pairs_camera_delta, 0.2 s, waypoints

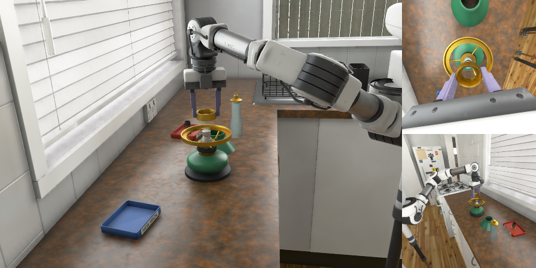R 14 -62 1068, 4 93 35, 100 -7 6, 54. Base. Camera 513, -4 -93 -36

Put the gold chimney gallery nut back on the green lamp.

position x=-1 y=+23 z=+14 rotation rx=+0.1 ry=-6.6 rz=-2.3 grip=-12 | base forward=+0 left=+0 turn_left=+0.0
